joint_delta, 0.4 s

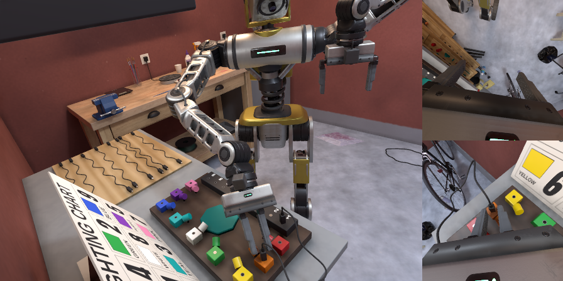R joints 74 11 -90 57 -128 38 38, 676 -7 66, 65 29 -70, 41 -91 -1, 22. L joints -12 128 34 140 -53 73 -120, 262 219 260, 0 0 -100, 0 100 0, 110. Torso joints 464. Base. Camera 1038 44 524, -84 -27 -47, -23 96 -15

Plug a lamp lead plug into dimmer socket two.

R552580504655506576573500 B500500500
